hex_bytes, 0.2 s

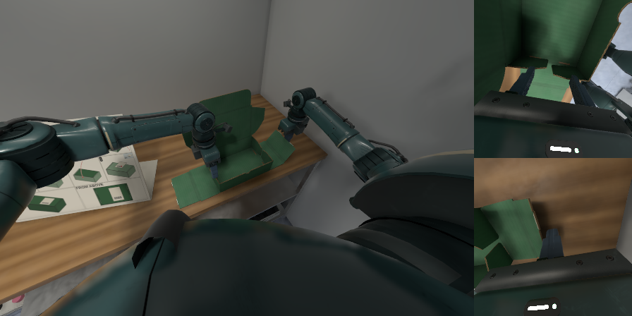R 222 499 519, -3 100 4, 88 0 47, 0. L -94 463 347, 1 100 -1, 44 -2 -90, 69. Base. Head -20 50. Camera 545, 0 77 64, 100 0 0

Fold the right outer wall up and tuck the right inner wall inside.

7F26CD6BB80197B7FFFFF8008008008008008005C8800800800800800
